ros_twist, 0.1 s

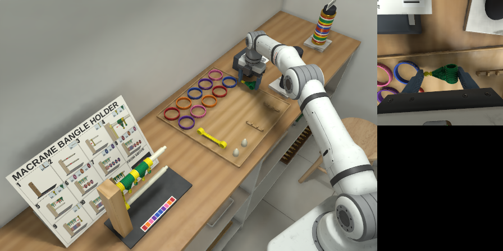R 761 -274 51, 0 0 -100, -95 -30 0, 76. Base. Camera 15 547 1015, 54 -36 -76, -56 -83 0

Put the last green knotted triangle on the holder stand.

twist: {linear: {x: 0.000, y: 0.000, z: 0.000}, angular: {x: 0.00, y: 0.00, z: 0.00}}
gripper: {position: 0.066}
cmd_vel: {linear: {x: 0.000, y: 0.000}, angular: {z: 0.00}}
